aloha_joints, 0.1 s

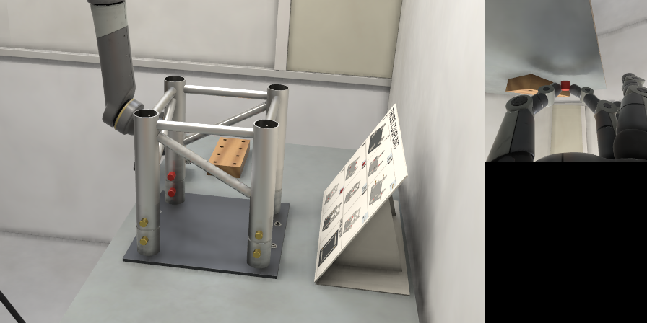R joints -29 80 -1 95 132 53 84, 574 399 44, 39 65 -65, -85 53 3, 14, tips 0 -21 176, 30 107 171, 0 16 178, -30 106 170. Torso joints 980. Base. Camera 872 -1245 775, -7 91 -41, 99 9 4
[-0.513, 1.398, -0.022, 1.654, 2.311, 0.925, 1.458, 0.09, 0.000, -0.021, 0.176, 0.030, 0.107, 0.171, 0.000, 0.016, 0.178, -0.030, 0.106, 0.170, 0.980, 0.000, 0.000, 0.000]

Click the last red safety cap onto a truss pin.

[-0.536, 1.315, -0.049, 1.731, 2.328, 0.815, 1.497, 0.00, 0.000, -0.017, 0.175, 0.030, 0.109, 0.169, 0.000, 0.011, 0.176, -0.030, 0.108, 0.170, 0.981, 0.000, 0.000, 0.000]
